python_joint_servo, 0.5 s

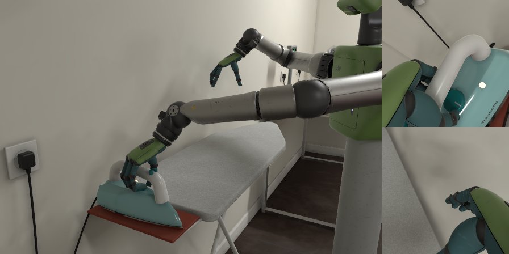R joints 102 84 -80 125 80 -79 40, 450 -357 1163, 0 0 -100, 100 2 0, 96, tips 15 -12 123, 21 106 124, 4 106 125, -13 107 122, -28 104 102. L joints 87 20 -102 48 64 -52 58, 792 200 963, 4 -1 -100, -97 -26 -3, 33, tips 17 -23 124, 21 -73 125, 4 -70 125, -13 -68 122, -28 -69 109. Camera 720 1071 1356, -8 -96 -26, -100 8 0
right.servo_j([1.776, 1.475, -1.389, 2.176, 1.399, -1.376, 0.696])
right.gripper.move(0.096)
right.move_thumb(0.015, -0.012, 0.123)
right.move_index(0.021, 0.106, 0.124)
right.move_middle(0.004, 0.106, 0.125)
right.move_ring(-0.013, 0.107, 0.122)
right.move_little(-0.028, 0.104, 0.102)
left.servo_j([1.514, 0.346, -1.772, 0.846, 1.116, -0.911, 1.009])
left.gripper.move(0.033)
left.move_thumb(0.017, -0.023, 0.124)
left.move_index(0.021, -0.073, 0.125)
left.move_middle(0.004, -0.070, 0.125)
left.move_ring(-0.013, -0.068, 0.122)
left.move_little(-0.028, -0.069, 0.109)

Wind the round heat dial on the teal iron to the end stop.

left.servo_j([1.559, 0.267, -1.750, 0.751, 1.133, -1.081, 1.103])
left.gripper.move(0.069)
left.move_thumb(0.015, -0.003, 0.124)
left.move_index(0.021, -0.092, 0.125)
left.move_middle(0.004, -0.091, 0.126)
left.move_ring(-0.012, -0.087, 0.122)
left.move_little(-0.028, -0.092, 0.108)
